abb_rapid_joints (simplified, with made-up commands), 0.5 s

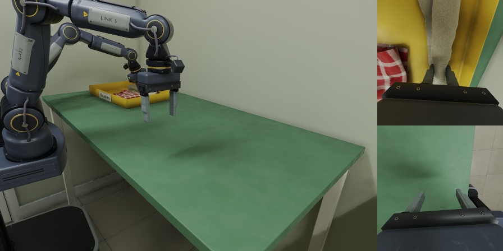R joints 1 15 -43 75 -4 80 -138, 381 -520 132, 0 0 -100, -99 -11 0, 80. L joints -11 47 -15 63 -15 53 -74, 674 229 30, 33 6 -94, 93 16 34, 27. Torso joints 413. Base. Camera 77 -1072 340, 55 75 -36, 81 -58 3
T_ROB_R: MoveAbsJ [1.4,15.2,-42.9,74.9,-4.3,80.0,-138.0], v10, fine, tool0;
T_ROB_R: g_MoveTo 79.6;
T_ROB_L: MoveAbsJ [-11.3,46.8,-15.3,62.7,-15.0,52.7,-74.0], v10, fine, tool0;
T_ROB_L: g_MoveTo 27.1;
Set_torso [412.9];
Set_base [0.0,0.0,0.0];

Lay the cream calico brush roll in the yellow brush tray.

T_ROB_R: MoveAbsJ [1.4,15.2,-42.9,75.0,-4.3,80.0,-138.0], v10, fine, tool0;
T_ROB_L: MoveAbsJ [-11.8,45.7,-15.4,63.1,-15.2,53.6,-73.8], v20, fine, tool0;
T_ROB_L: g_MoveTo 40.4;
